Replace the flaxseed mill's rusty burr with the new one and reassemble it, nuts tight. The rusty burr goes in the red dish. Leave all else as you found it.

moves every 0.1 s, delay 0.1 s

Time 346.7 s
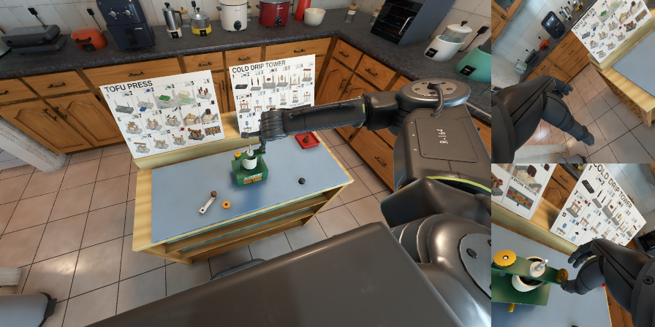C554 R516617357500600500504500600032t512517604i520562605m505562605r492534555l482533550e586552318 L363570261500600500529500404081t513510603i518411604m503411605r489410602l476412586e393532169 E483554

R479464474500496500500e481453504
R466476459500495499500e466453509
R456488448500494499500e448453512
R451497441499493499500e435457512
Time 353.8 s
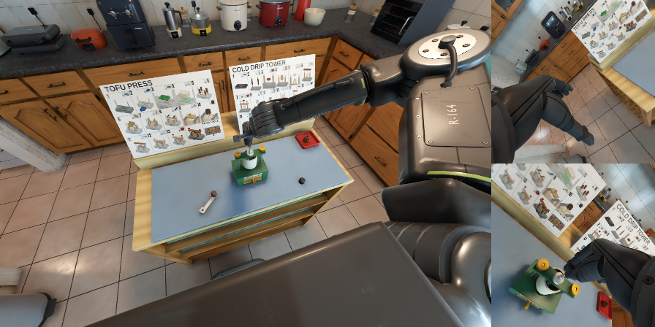C554 R502611351500600500469500595000t513535605i520543606m506543606r491534555l482533550e578535320 L362570261500600500529500404081t513510603i518411604m503411605r489410602l476412586e394532169 E483554

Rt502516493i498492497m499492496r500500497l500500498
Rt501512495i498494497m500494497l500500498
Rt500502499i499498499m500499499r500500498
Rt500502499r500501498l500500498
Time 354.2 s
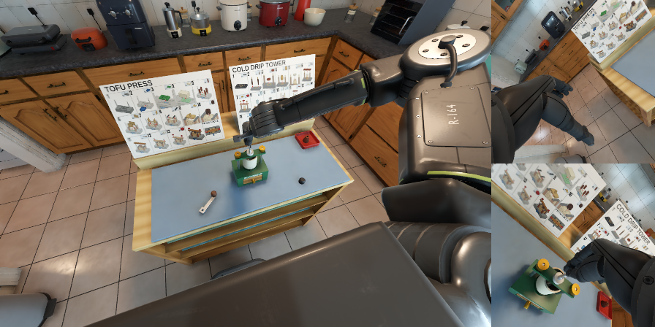C554 R502611351500600500469500595000t513538604i520542605m505542605r492534552l482533548e578535320 L363570261500600500529500404081t513510603i518411604m503411605r489410602l476412586e394532169 E483554

Rt501504499r500501499l500501499
R502498498500499500500t501504499
R507489494499496499500t500496500i501505501m500505501r500500501l500500501e511500495
R516483486498490498500t500483500i501516501m500517501r500500502l501499502e527501487
R532488472494478494500t500476500i500521500m500521500l501499503e545508477
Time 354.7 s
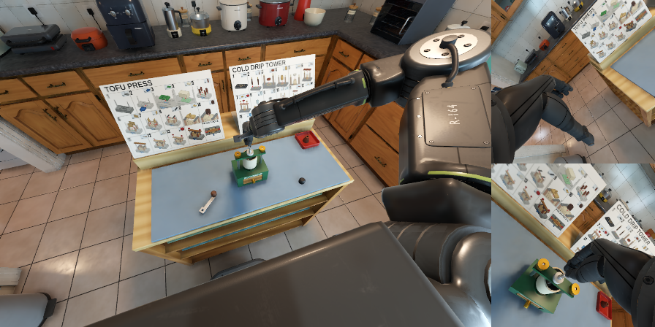C554 R503610351501600500468501595000t513537604i520544606m505544605r492534551l482534546e579535320 L363570261500600500529500404081t513510603i518411604m503411605r489410602l476412586e394532169 E483554

R548500458491465491500t500479500i500518499m500518500r500500502e559514465
R558509448489457489500i499511499r500500502e565522456
R562513444489453488500m500504500l500500501e562525450
R562513442488452488500r500500502e555528447
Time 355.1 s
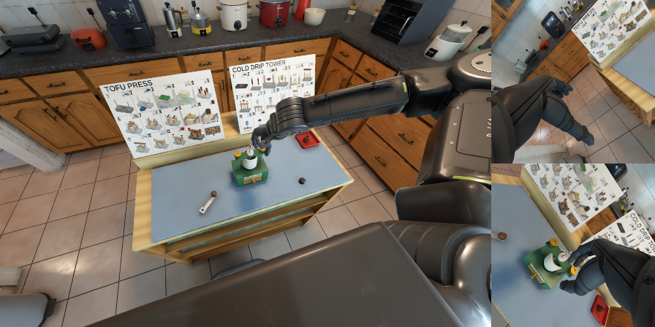C554 R516608339511599494440512579038t513514605i520564605m505565605r492534554l483533549e597539310 L363570261500600500529500404081t513510603i518411604m503411605r489410602l476412586e394532169 E483554

R560513444488454488500
R551511451489460490500
R540509461491468492500
R524506475494480495500
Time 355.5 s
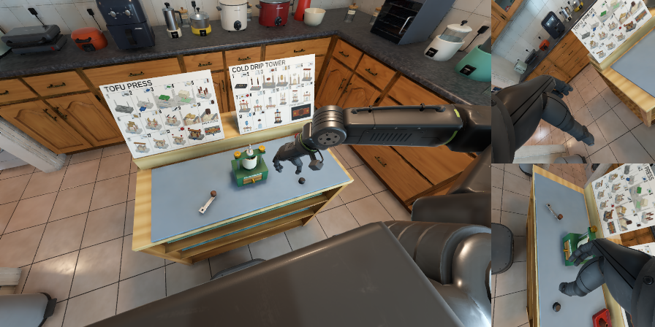C554 R536613321528596492412529537042t513512604i520566605m505567605r492534555l482533550e613547293 L362570261500600500529500404081t513510603i518411604m503411605r489410602l476412586e393532169 E483554

R512503488
R504501496
hold
hold
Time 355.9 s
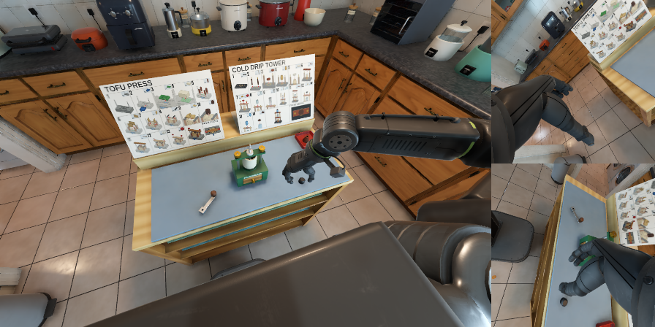C554 R542614315533594493408534520042t513512604i520566605m505567605r492534556l482533550e616550287 L362570261500600500529500404081t513510603i518411604m503411605r489410602l476412586e393532169 E483554

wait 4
R500500499
hold
hold
R501500499
hold
hold
hold
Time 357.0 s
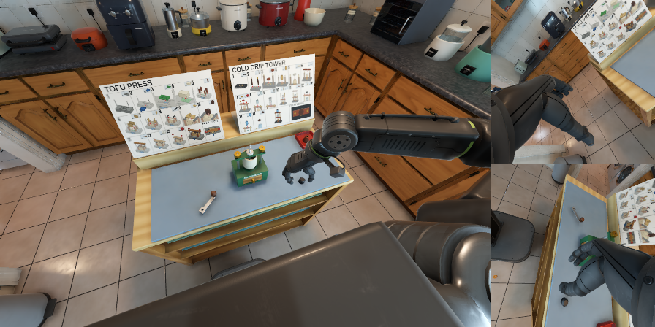C554 R542614315533594492408534520042t513512604i520566605m505567605r492534556l482533550e616550287 L362570261500600500529500404081t513510603i518411604m503411605r489410602l476412586e393532169 E483554

Re500504499 Le500499500
hold
Re501509498 Le500499500
hold
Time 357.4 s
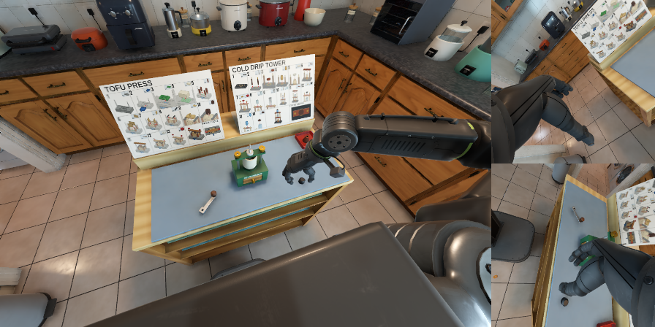C554 R542614315533594492408534520042t513512604i520566605m505567605r492534556l482533550e616551287 L362570261500600500529500404081t513510603i518411604m503411605r489410602l476412586e393532169 E483554

Re501509498 Le500499500
hold
Re501509498 Le500499500
hold
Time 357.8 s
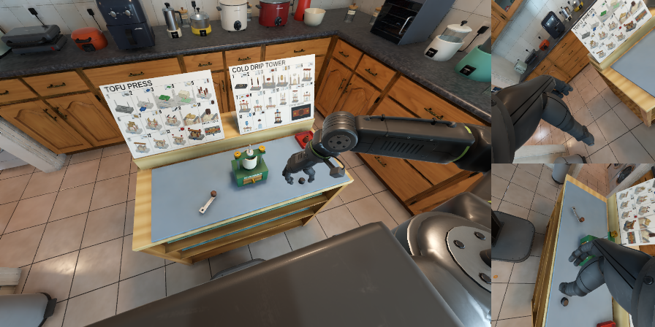C554 R542614315533594492408534520042t513512604i520566605m505567605r492534556l482533550e616553287 L362570261500600500529500404081t513510603i518411604m503411605r489410602l476412586e393532169 E483554

Re500509498 Le500500500
hold
Re500510498 Le500500500
hold
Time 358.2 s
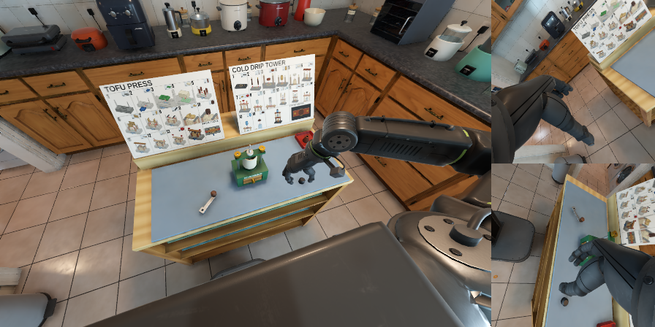C554 R542614315533594492408534520042t513512604i520566605m505567605r492534556l482533550e617556286 L362570261500600500529500404081t513510603i518411604m503411605r489410602l476412586e393532169 E483554

R505501497501501500500e503505492
R517506491501504501500e510484479
R533512484502507503500e517459462
R551518476503510504500e516431449
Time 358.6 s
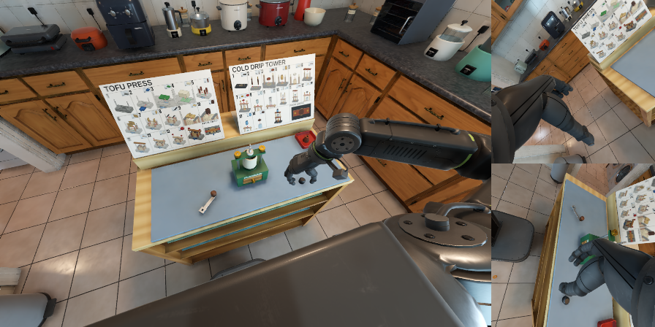C554 R545615313533594492408534522042t513512604i520566605m505567605r492534556l482533550e618556284 L362570261500600500529500404081t513510603i518411604m503411605r489410602l476412586e393532169 E483554

R563523470504512505500e509419444
R569525466504514506500e499424447
R569527465504515507500
R566532464504516507500
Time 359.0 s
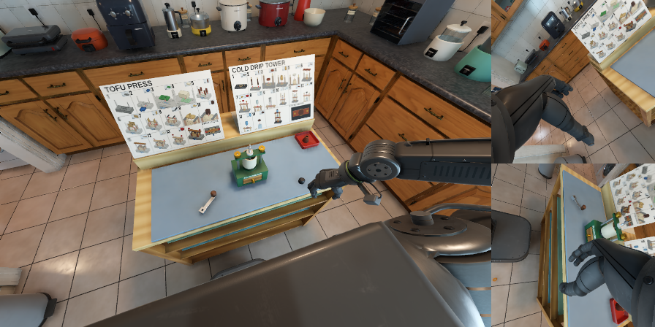C554 R564624304526596492411527536042t513512604i520566605m505567605r492534556l482533550e621533267 L362570261500600500529500404081t513510603i518411604m503411605r489410602l476412586e393532169 E483554

R561538463504517507500e492474492
R554545460505517506500e494492515
R547551458505517506500e501513522
R537557456505516506500e508535520
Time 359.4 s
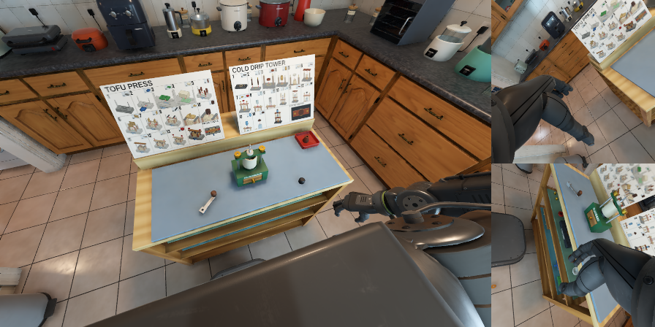C554 R584637292516598493418517554042t513512604i520566605m505567605r492534556l482533550e619522262 L362570261500600500529500404081t513510603i518411604m503411605r489410602l476412586e393532169 E483554

R528561455504516506500
R518565455504515506500
R512567455504515505500
R508567454504516506500
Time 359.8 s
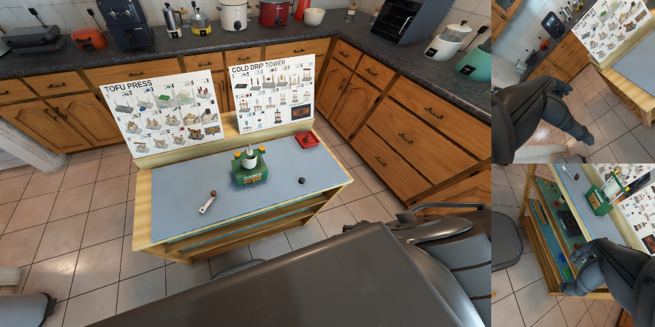C554 R592657277507600496428508569042t513512604i520566605m505567605r492534556l482533550e622537268 L362570261500600500529500404081t513510603i518411604m503411605r489410602l476412586e393532169 E483554

R505566452504515505500
R503564449503511504500
R501562447502506502500
R500559444
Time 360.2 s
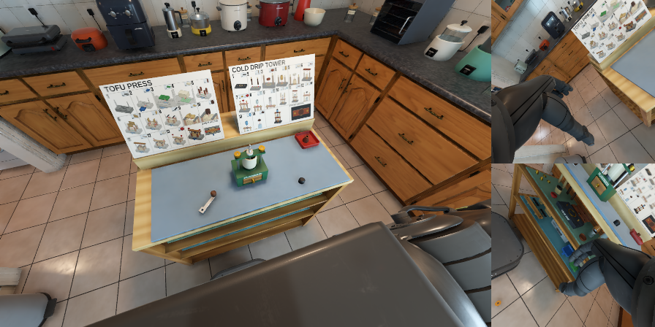C554 R595679260500600499439500579042t513512604i520566605m505567605r492534556l482533550e621565272 L362570261500600500529500404081t513510603i518411604m503411605r489410602l476412586e393532169 E483554

R499554445
R498545452
R497533464
R497519479
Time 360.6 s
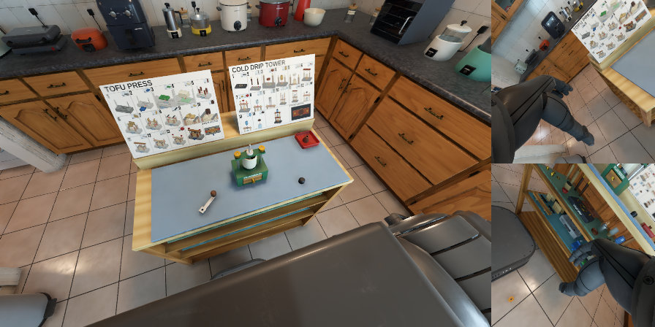C554 R595697243499600500440499580042t513512604i520566605m505567605r492534556l482533550e613589266 L362570261500600500529500404081t513510603i518411604m503411605r489410602l476412586e393532169 E483554

R498509492
hold
hold
hold
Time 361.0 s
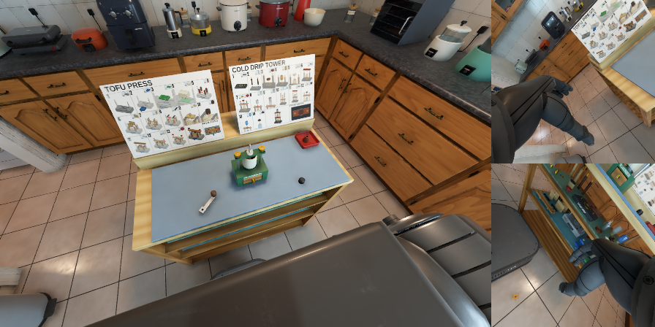C554 R594700239500600500440500580042t513512604i520566605m505567605r492534556l482533550e610595262 L362570261500600500529500404081t513510603i518411604m503411605r489410602l476412586e393532169 E483554

hold
R500500500
hold
R500501501
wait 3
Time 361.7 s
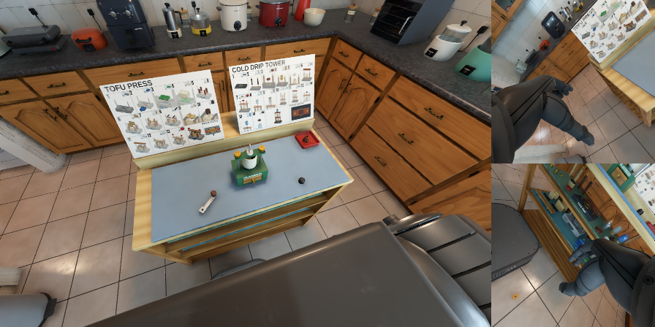C554 R594700239500600500440500580042t513512604i520566605m505567605r492534556l482533550e610595262 L362570261500600500529500404081t513510603i518411604m503411605r489410602l476412586e393532169 E483554

hold
R500501500 L500501500
R500503500 L500503500e499506500
R500507500e500506499 L500507500e500509500
R500511500e501511499 L500511501e500513500
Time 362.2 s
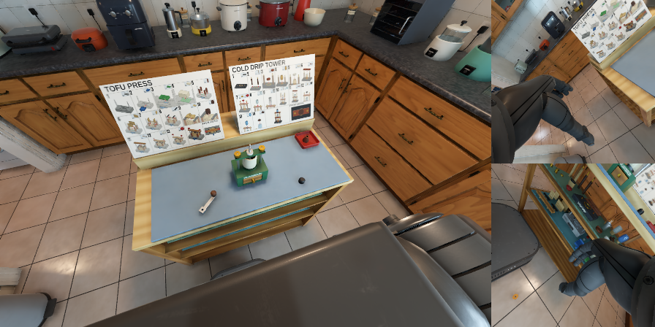C554 R594701239500600500440500580042t513512604i520566605m505567605r492534556l482533550e610595262 L362570261500600500529500404081t513510603i518411604m503411605r489410602l476412586e393532169 E483554

R500516500e501515499 L500516500e500516500
R500520500e501520500 L500520500e500520500
R500524500e500524500 L501524500e500524500
R500527500e499527500 L501527500e500526500
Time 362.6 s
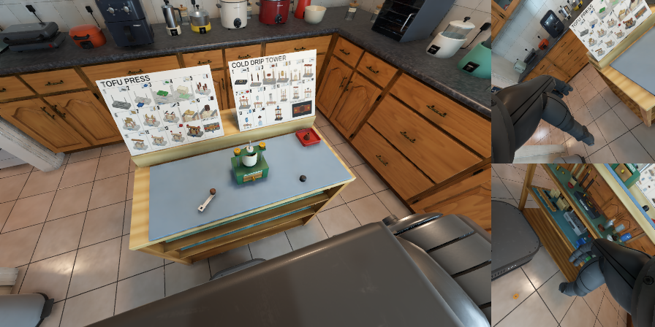C554 R594701239500600500440500580042t513512604i520566605m505567605r492534556l482533550e610594262 L362570261500600500529500404081t513510603i518411604m503411605r489410602l476412586e393531169 E483554

R500531500e498530499 L500531501e500527500
R500533500e497532498 L500533501e500528500
R500532500e498531498 L500532500e500528500
R500528500e499528499 L500529500e500528500
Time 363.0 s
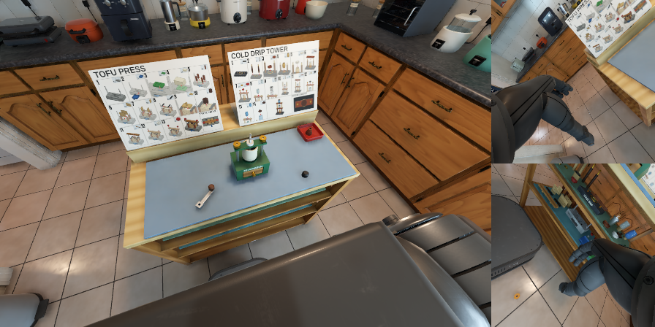C554 R594702239500600500440500580042t513512604i520566605m505567605r492534556l482533550e609595261 L362571261500600500529500404081t513510603i518411604m503411605r489410602l476412586e393531169 E483554

R500526500e500526500 L500526500e500526500
R500525500e501525501 L500524500e500526500
R500527500e500527500 L500527500e500527500
R500526500e500526500 L500526500e500527500
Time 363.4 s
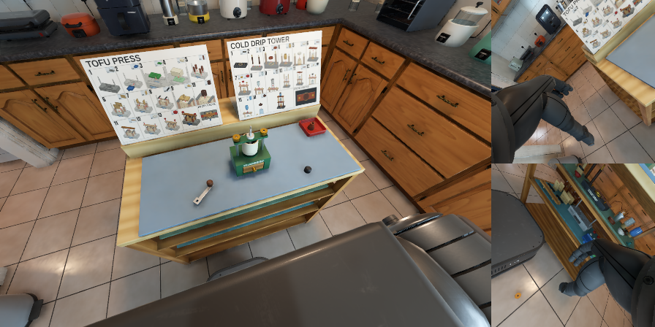C554 R594702239500600500440500580042t513512604i520566605m505567605r492534556l482533550e609595261 L362572261500600500529500404081t513510603i518411604m503411605r489410602l476412586e393531169 E483554

R500525500e500526500 L500526500e500526500
R500526500e500526500 L500526501e500525500
R500526501e500526500 L500526500e500526500
R500526501e500526500 L500526500e500526500
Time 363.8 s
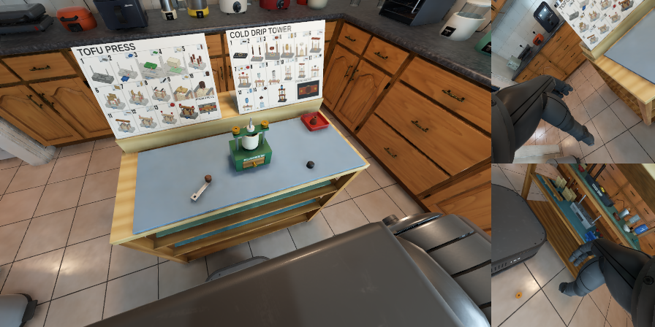C554 R594702239500600500440500580042t513512604i520566605m505567605r492534556l482533550e609595261 L362572261500600500529500404081t513510603i518411604m503411605r489410602l476412586e393531169 E483554

R500525500e500525500 L500525500e500526500
R500525500e500526500 L500525500e500525500
R500526500e500526500 L500525501e500525500
R500526500e500526500 L501525501e500526500
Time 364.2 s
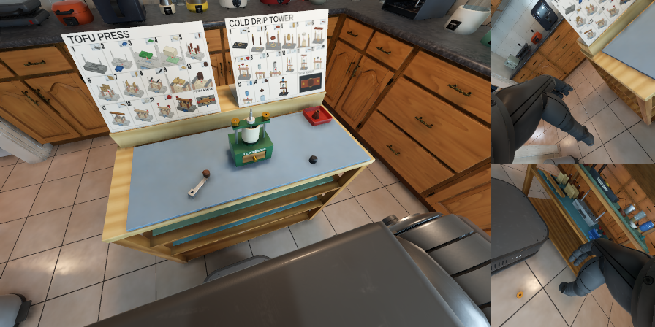C554 R594702239500600500440500580042t513512604i520566605m505567605r492534556l482533550e609596261 L362572261500600500529500404081t513510603i518411604m503411605r489410602l476412586e393532169 E483554

R500526500e500526500 L501525501e500526500
R500525500e501525500 L501525500e500526500
R500525500e501526500 L500526500e500526500
R500527500e500527500 L500527500e500527500
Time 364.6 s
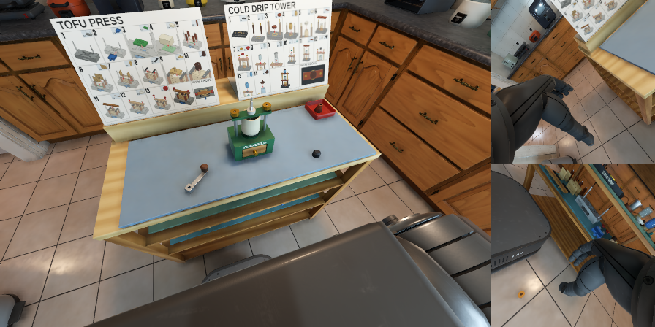C554 R594702239500600500440500580042t513512604i520566605m505567605r492534556l482533550e609595261 L362572261500600500529500404081t513510603i518411604m503411605r489410602l476412586e393531169 E483554

R500527500e500527500 L500527500e500527500
R500527500e500527500 L500526500e500527500
R500527500e500527500 L500527500e500527500
R500527500e500527500 L500527500e500527500
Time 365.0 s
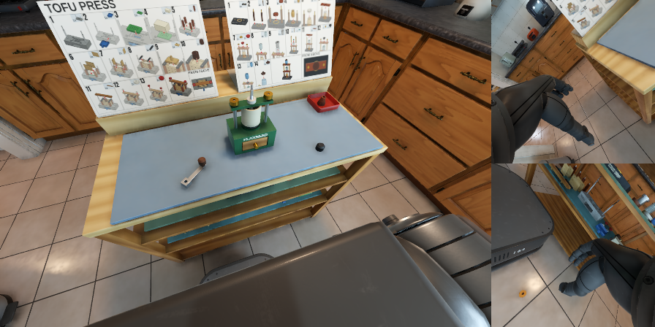C554 R594702239500600500440500580042t513512604i520566605m505567605r492534556l482533550e609595261 L362572261500600500529500404081t513510603i518411604m503411605r489410602l476412586e393531169 E483554

R500527500e500527500 L500528500e500527500
R500526500e500526501 L500526500e500527500
R500526500e500526500 L500526500e500527500
R500527501e500526500 L500526501e500526500
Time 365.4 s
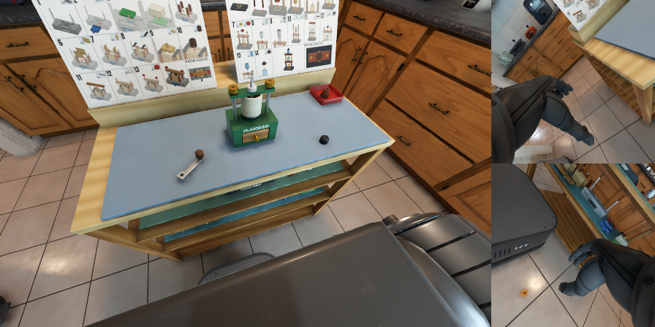C554 R594702239500600500440500580042t513512604i520566605m505567605r492534556l482533550e609595261 L362572261500600500529500404081t513510603i518411604m503411605r489410602l476412586e393531169 E483554

R500527500e500527500 L500527501e500526500
R500526500e500527501 L500526501e500527500
R500526500e500527500 L500526500e500527500
R501525500e501525500 L500525500e500527500
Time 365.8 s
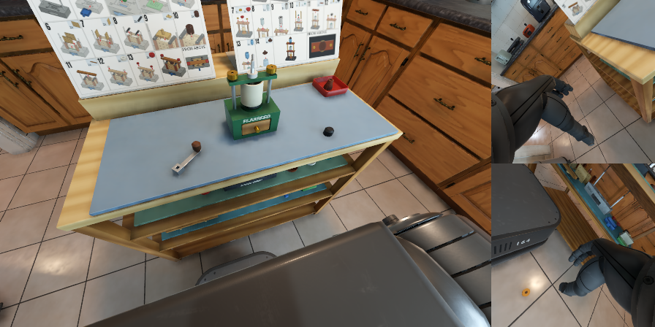C554 R594702239500600500440500580042t513512604i520566605m505567605r492534556l482533550e609595261 L362572261500600500529500404081t513510603i518411604m503411605r489410602l476412586e393531169 E483554

R501527500e500526500 L500527500e500527500
R500527500e500527500 L500527500e500527500
R500527500e500527500 L500527500e500527500
R500527500e500527500 L501526500e500527500
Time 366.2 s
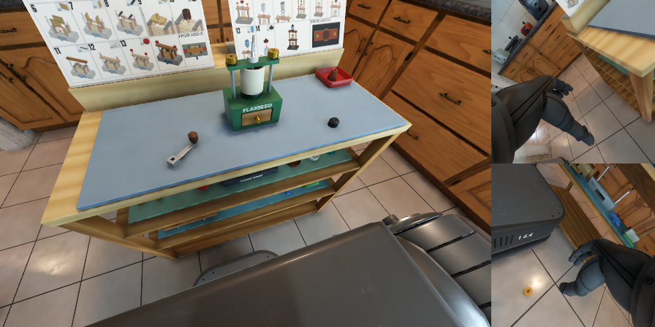C554 R594702239500600500440500580042t513512604i520566605m505567605r492534556l482533550e609595261 L362572261500600500529500404081t513510603i518411604m503411605r489410602l476412586e393531169 E483554

R500526500e501526500 L501525500e500527500
R500524500e502524501 L500523500e500527500
R500520500e503521503 L500520500e500526501
R500516500e503517502 L500516500e500521501
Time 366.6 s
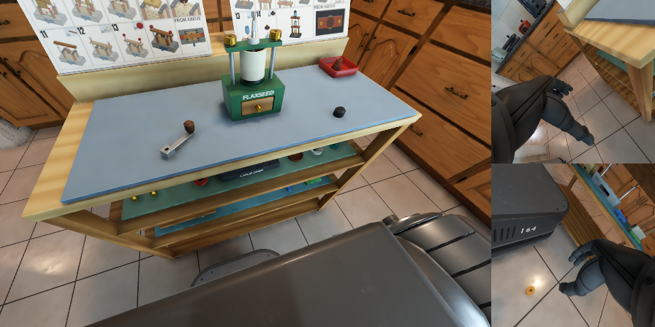C554 R594701239500600500440500580042t513512604i520566605m505567605r492534556l482533550e609595261 L362571261500600500529500404081t513510603i518411604m503411605r489410602l476412586e393531169 E483554

R500511501e501512502 L500512501e500514500
R500507500e500507500 L500507501e500508500
hold
L500502500
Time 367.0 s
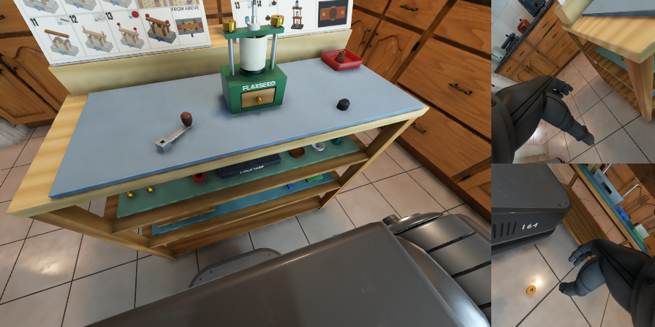C554 R594700239500600500440500580042t513512604i520566605m505567605r492534556l482533550e610595262 L362570261500600500529500404081t513510603i518411604m503411605r489410602l476412586e393532169 E483554

R500501500
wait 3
R500503500 L500502500
R500507500e500507500 L500507500e500507500
R500514500e500514500 L501513500e500514500
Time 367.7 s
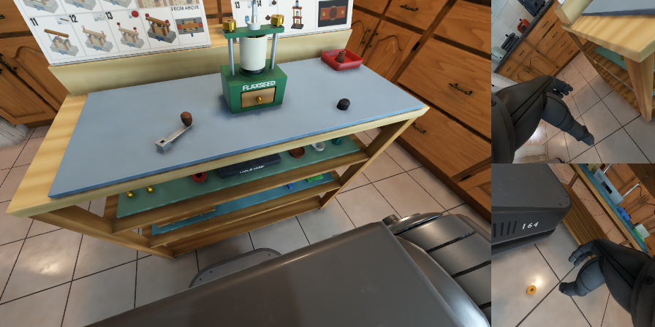C554 R594701239500600500440500580042t513512604i520566605m505567605r492534556l482533550e610595262 L362570261500600500529500404081t513510603i518411604m503411605r489410602l476412586e393532169 E483554

R500520500e501520501 L501520500e500521500
R500526501e500526500 L500526501e500525500
R500531500e498530499 L500532500e500527500
R500533500e497532498 L500534500e500528500
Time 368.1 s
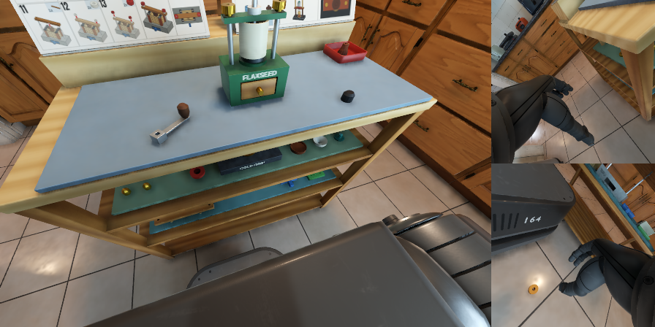C554 R594701239500600500440500580042t513512604i520566605m505567605r492534556l482533550e610594262 L362570261500600500529500404081t513510603i518411604m503411605r489410602l476412586e393531169 E483554

R500531500e498530498 L500531500e500527500
R500529500e499528499 L500528500e500527500
R500527500e500527500 L500527500e500527500
R500526500e500526501 L500526500e500527500
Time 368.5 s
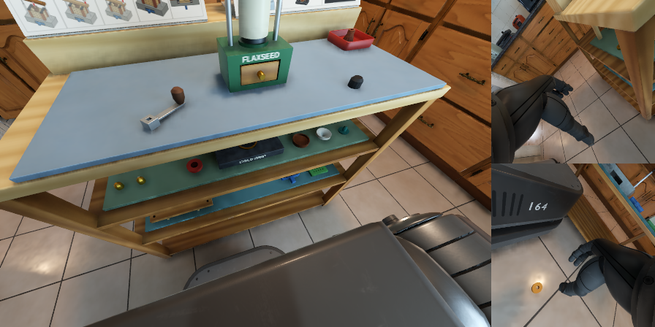C554 R594702239500600500440500580042t513512604i520566605m505567605r492534556l482533550e609595261 L362572261500600500529500404081t513510603i518411604m503411605r489410602l476412586e393531169 E483554

R500526500e500527500 L500526500e500526500
R500526500e500526500 L500525500e500526500
R500527500e500527500 L500526501e500526500
R500527500e500527500 L500527501e500527500
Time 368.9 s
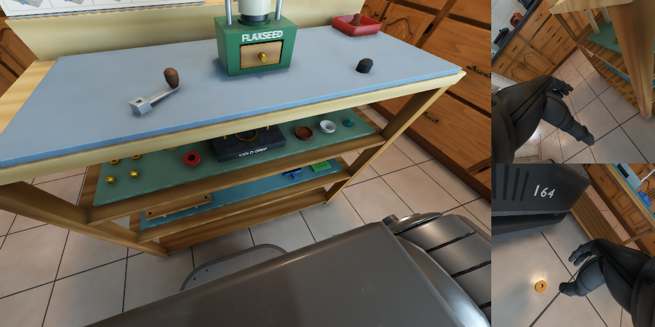C554 R594702239500600500440500580042t513512604i520566605m505567605r492534556l482533550e609595261 L362572261500600500529500404081t513510603i518411604m503411605r489410602l476412586e393531169 E483554

R500526500e501526501 L500527500e500527500
R500527500e500527500 L500528500e500528500
R500527500e500527500 L500527500e500527500
R500527500e500527500 L500526500e500527500
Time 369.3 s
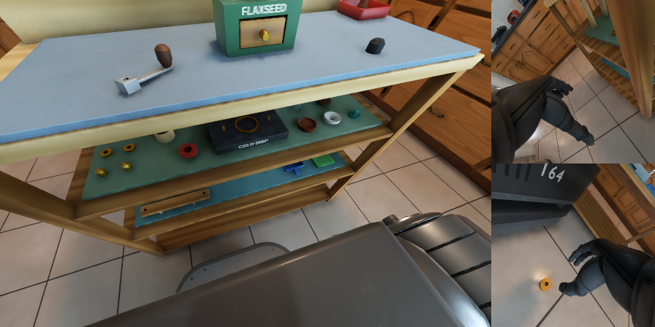C554 R594702239500600500440500580042t513512604i520566605m505567605r492534556l482533550e609595261 L362572261500600500529500404081t513510603i518411604m503411605r489410602l476412586e393531169 E483554

R500526500e500526500 L500526500e500527500
R500526500e500526500 L500525500e500526500
R500525500e500525500 L500525500e500526500
R500526500e500526500 L500525500e500525500
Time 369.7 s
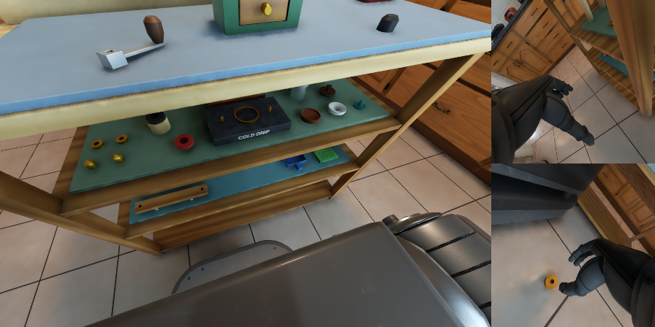C554 R594702239500600500440500580042t513512604i520566605m505567605r492534556l482533550e609595261 L362572261500600500529500404081t513510603i518411604m503411605r489410602l476412586e393531169 E483554

R500523500e502524501 L500524500e500526500
R500519500e503521503 L500520500e500526500
R500513500e503514503 L501513500e500519500
hold
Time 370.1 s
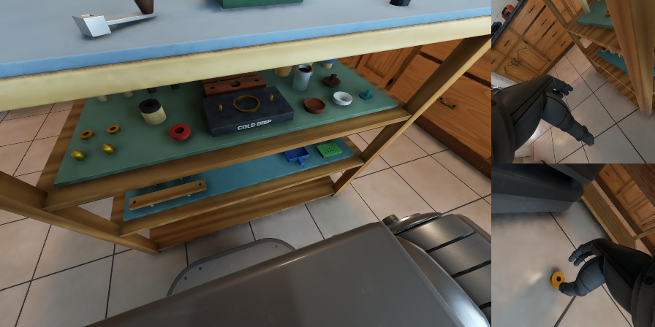C554 R594701239500600500440500580042t513512604i520566605m505567605r492534556l482533550e610595261 L362570261500600500529500404081t513510603i518411604m503411605r489410602l476412586e393531169 E483554

hold
L500501501
hold
hold
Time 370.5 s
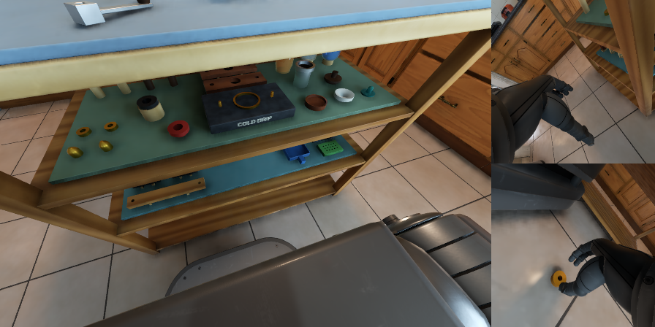C554 R594700239500600500440500580042t513512604i520566605m505567605r492534556l482533550e610595262 L362570261500600500529500404081t513510603i518411604m503411605r489410602l476412586e393532169 E483554

hold
R501510500
R501519501
R501525501
R500525500
